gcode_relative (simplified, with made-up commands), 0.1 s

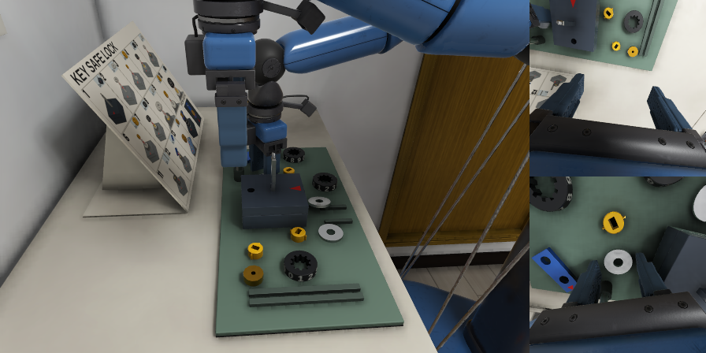R 530 -105 33, 0 0 -100, -39 92 0, 52. L 584 111 229, 0 0 -100, 0 100 0, 94. Base. Camera 576 501 426, -7 -83 -55, -100 7 1

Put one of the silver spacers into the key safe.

T1 G91 G1 X0.0 Y-0.2 Z-2.5
